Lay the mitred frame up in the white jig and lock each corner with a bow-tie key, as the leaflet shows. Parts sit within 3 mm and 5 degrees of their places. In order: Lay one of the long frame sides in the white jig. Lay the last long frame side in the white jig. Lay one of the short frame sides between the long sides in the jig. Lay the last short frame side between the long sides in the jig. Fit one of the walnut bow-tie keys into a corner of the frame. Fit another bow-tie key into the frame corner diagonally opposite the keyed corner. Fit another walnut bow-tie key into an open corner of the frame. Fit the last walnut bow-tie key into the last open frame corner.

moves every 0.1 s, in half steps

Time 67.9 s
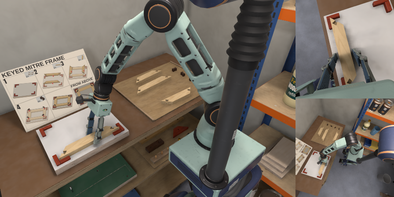C537 R439665410469592477438499579060e517537400

R518450532508502506500
R533454564515504510504
R544466586523504510500
R550482595528504509505
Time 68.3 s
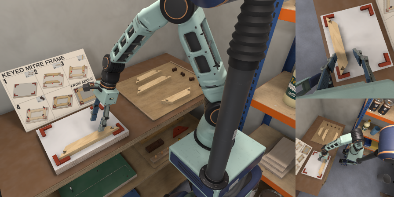C537 R446655422463592488440487579064e528532399

R551494596531504506500
R552498602532504502503
R550500601531504496500
R550502601531506494500
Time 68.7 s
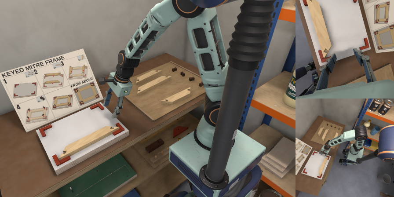C537 R457654444461592510443468576069e535529399

R550502598530506488500
R553504598528506484503
R552504599526506480500
R552502602523506475500
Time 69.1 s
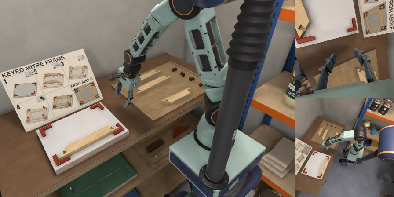C537 R469654465471591529442459571072e532530398

R552502602519506472500
R553502600516506470500
R553502600512506469500
R553502600509506466500
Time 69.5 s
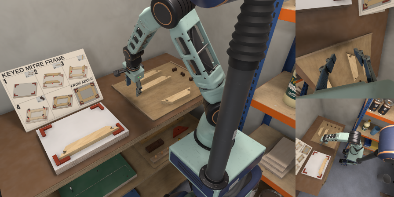C537 R480655486492591540437464569072e520536399

R554504599502506466500
R554504599499506466500
R554508599493506467500
R553516595488506470500
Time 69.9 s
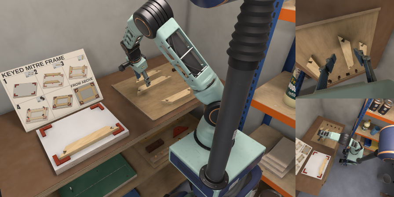C537 R492656508517591538433483572072e507547411

R545528581487506477500
R536534564489504481500
R522532537493502489500
R508526516
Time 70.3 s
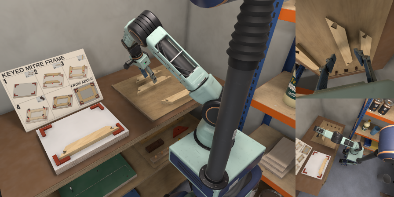C537 R500662522531591529434499575072e502559427

R502514504
R500506503
hold
R500502500
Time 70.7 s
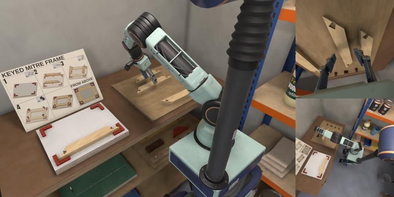C537 R500664523531591529434499575072e501561428

hold
hold
hold
R501516498
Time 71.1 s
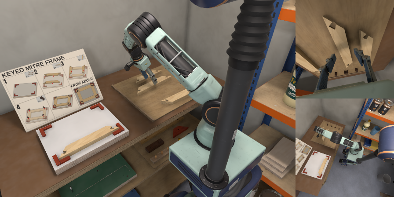C537 R500665522531590529434498575072e501560427

R501530498498500499492
R500536500
R499530502500500500483
R500520500
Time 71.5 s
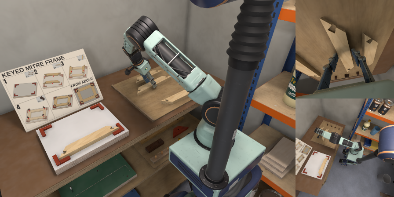C537 R500672522532590529434499575055e499564429

R501510498
hold
hold
hold
R500500500500500500481
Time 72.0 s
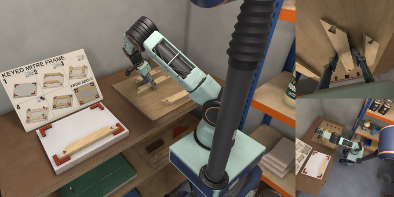C537 R500673522531590529434499575055e499564429

hold
hold
hold
hold
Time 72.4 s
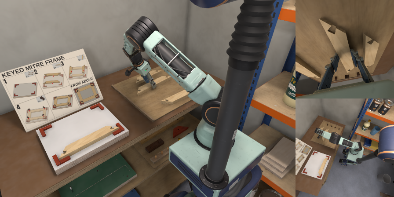C537 R500673522531590529434499575044e499564429

hold
hold
hold
R500480500
R498458496500498500500
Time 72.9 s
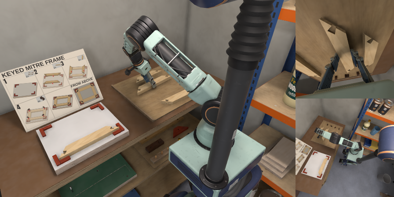C537 R500670522531590529434499575044e499564429

R493440479500486500500
R490440461500474500500
R484452449500468500500
R482470445500466497500
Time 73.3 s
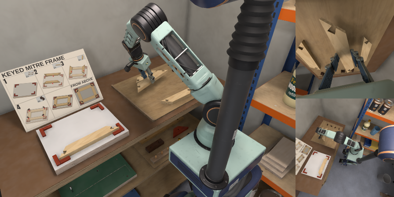C537 R498659513524590535420498560044e505552420

R483482444500464497500
R483488444500464500500
R482490445497464500500
R479492445497464500500
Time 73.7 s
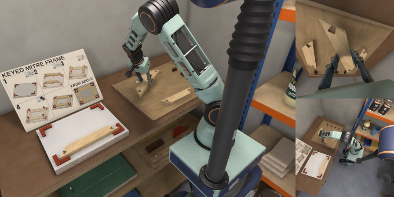C537 R494656502515590540407499536044e512542410

R479494445498464499500
R479496445500462500500
R478498447500462500500
R477498449498464499500
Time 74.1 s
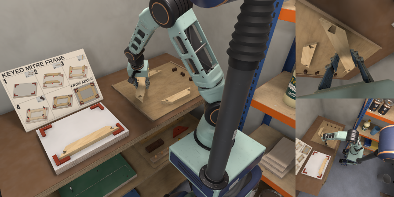C537 R490656491504590543401499512044e521536403

R476498450498464499500
R476498450500464500500
R474498452499464502500
R472498455497462500500
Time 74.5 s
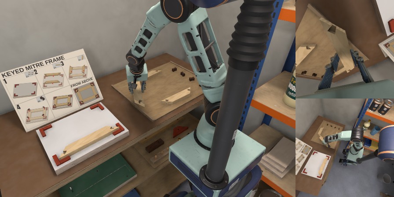C537 R484655479491590542402499481044e528532400

R472500458498462499500
R471500456500462500500
R469498458500464500500
R467498461500464500500
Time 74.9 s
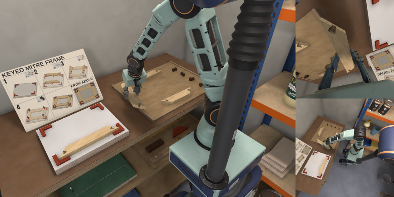C537 R477655470480590538411500454044e534529400

R466498463499462502500
R464498464499462502500
R465498467500464500500
R462500467500464500500
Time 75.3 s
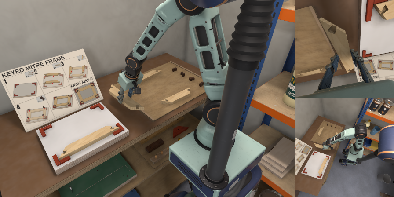C537 R469655463470590531427500431044e538529403

R459498471499462502500
R460498473499462502500
R457498474500462500500
R455500473500462500500
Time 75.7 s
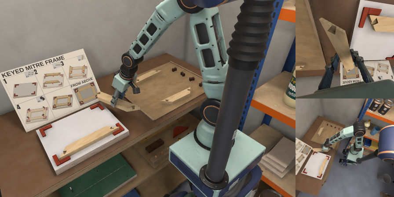C537 R460655457463590522450500414044e539529408

R455498477500464500500
R455498480499464502500
R452500480500462503500
R451500482500462503500
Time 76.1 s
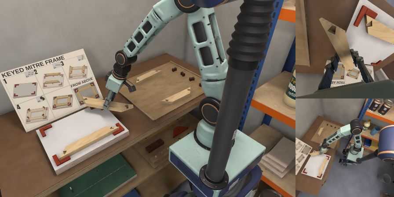C537 R450655452458590511476500403044e538532416

R451498482500462500500
R450498483500464500500
R448500485499462502500
R446502488499462502500
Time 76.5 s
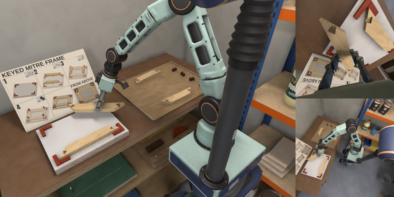C537 R439655449457590498504500400044e534536426

R447502489499462502500
R446502488500464503500
R445502489500464503500
R445504489500464500500
